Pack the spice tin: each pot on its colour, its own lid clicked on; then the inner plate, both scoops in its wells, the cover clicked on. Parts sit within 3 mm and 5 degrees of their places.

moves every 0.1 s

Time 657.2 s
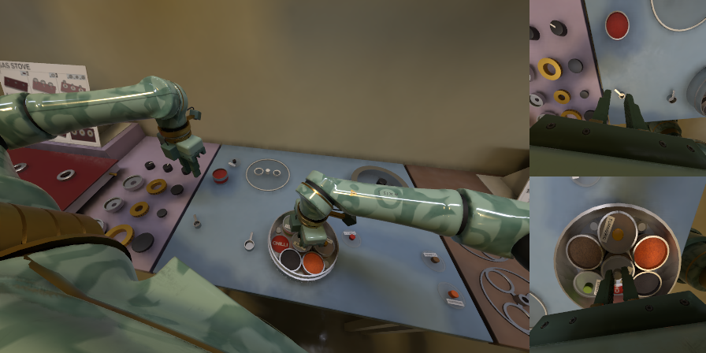C548 R528627304500600500510500400014e588552269 L449597341500600500587500451024e386540305

R500512500
R500513500
R500510500
R500503500
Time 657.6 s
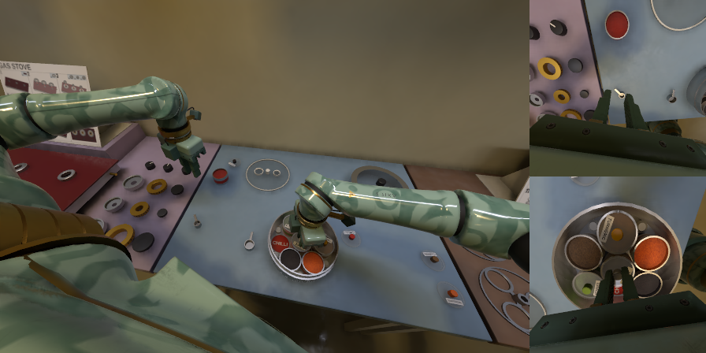C547 R528628305500600500510500400014e588552270 L449597341500600501587500451024e386540305

R501497500
R501492500
R501488500
R501491500
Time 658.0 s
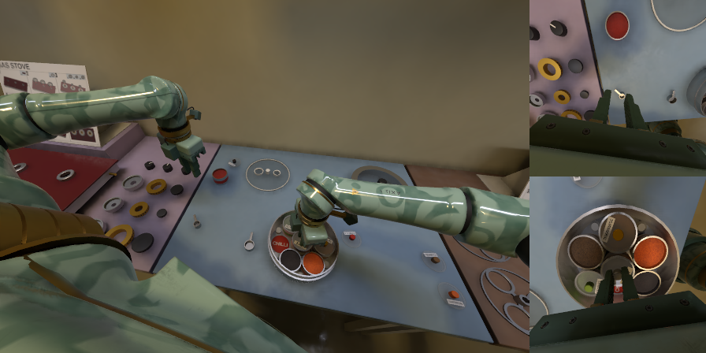C548 R528625304500600500510500400014e589550269 L449597341500600500587500451024e386540305

R500495500
hold
hold
hold
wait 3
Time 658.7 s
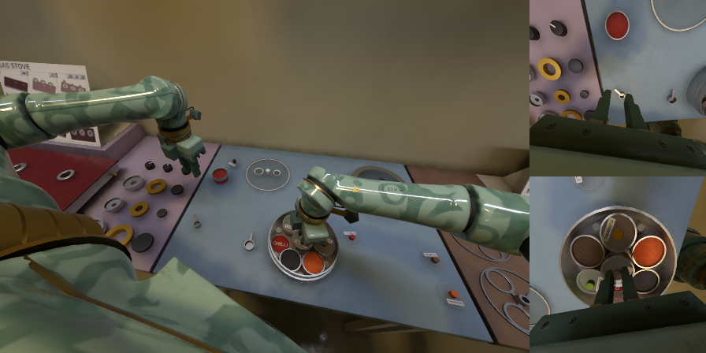C548 R528624304500600500510500400014e589549269 L449597341500600500587500451024e386540305

R500506499
R500511499
R500509499
R500504499500500500510
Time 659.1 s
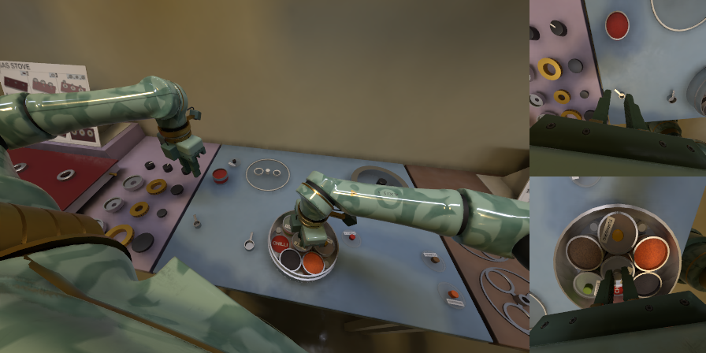C548 R528627304500600500510500400014e588551269 L449597341500600500587500451024e386540305

hold
hold
hold
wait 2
R500489500
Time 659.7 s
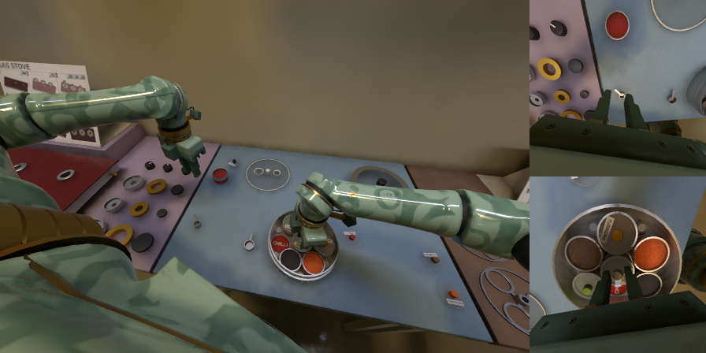C548 R528628304500600500510500400024e588552269 L449597341500600500587500451024e386540305

R503479500500500500508
R515476498
R530480496
R543488495e533491480
